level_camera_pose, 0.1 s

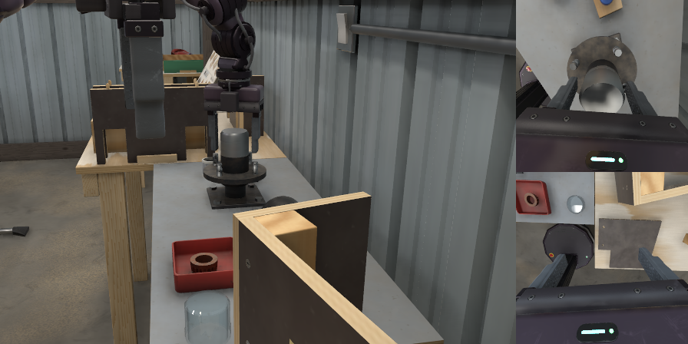R -98 82 426, 0 100 0, 31 0 -95, 110. L -46 267 992, 0 100 0, 98 0 -20, 73. Base. Camera 382, 0 31 95, 100 -1 0
R475520356500600500531500405110 L488567498500600500598500480073 B500500500

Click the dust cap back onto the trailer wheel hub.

L488566498
